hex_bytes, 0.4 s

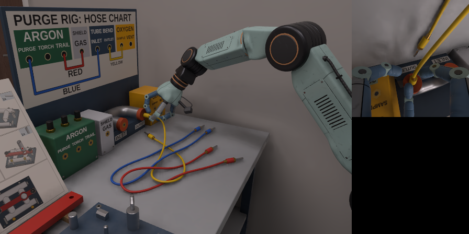R -81 360 918, -59 81 2, -71 -51 -48, 34, tips 0 -26 133, 21 14 132, -22 9 132. Base. Camera 419, 1 36 93, 100 -2 0

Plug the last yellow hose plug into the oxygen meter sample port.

85082C6E88B386D804BAB8008008007EB7EC8018258137FA7FC7FF7FF
